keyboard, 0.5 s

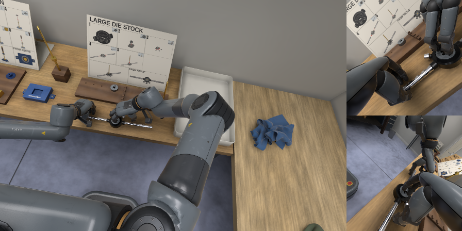R -85 842 408, -4 100 2, -100 -4 -4, 61, tips 17 8 124, 27 88 125, 6 83 124, -13 40 67. L -248 866 425, 1 100 -1, -18 0 -98, 24, tips 17 -26 124, 25 -67 125, 6 -67 125, -13 -40 67. Base. Camera 882, 16 87 47, 98 -18 0

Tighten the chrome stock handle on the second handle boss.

R> a1 r38 w4 x6 thumb 0 3 0 index 0 -4 0 middle 0 -6 0 L> x6
